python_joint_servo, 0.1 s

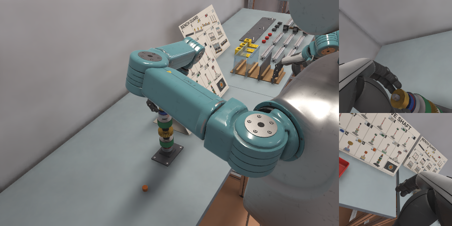R joints 55 86 -64 134 47 -60 59, 404 -338 213, 0 0 -100, 100 0 0, 96, tips 15 -12 123, 21 106 124, 4 106 125. L joints 103 16 -108 83 77 -104 142, 530 162 242, 0 0 -100, -22 -98 0, 39, tips 15 -19 124, 23 -74 125, 7 -74 125. Torso joints 352. Base. Camera -194 554 844, 69 -39 -61, -54 -84 -6
right.servo_j([0.969, 1.507, -1.116, 2.347, 0.824, -1.039, 1.032])
right.gripper.move(0.096)
right.move_thumb(0.015, -0.012, 0.123)
right.move_index(0.021, 0.106, 0.124)
right.move_middle(0.004, 0.106, 0.125)
left.servo_j([1.800, 0.274, -1.888, 1.441, 1.346, -1.823, 2.474])
left.gripper.move(0.039)
left.move_thumb(0.015, -0.019, 0.124)
left.move_index(0.023, -0.074, 0.125)
left.move_middle(0.007, -0.074, 0.125)
torso.move(0.352)
base.move(0.000, 0.000, 0.000)

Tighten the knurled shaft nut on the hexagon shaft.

right.servo_j([0.968, 1.505, -1.116, 2.345, 0.823, -1.039, 1.033])
left.servo_j([1.777, 0.164, -1.901, 1.164, 1.535, -1.920, 2.703])
left.gripper.move(0.031)
left.move_thumb(0.015, -0.024, 0.124)
left.move_index(0.023, -0.070, 0.125)
left.move_middle(0.007, -0.070, 0.125)
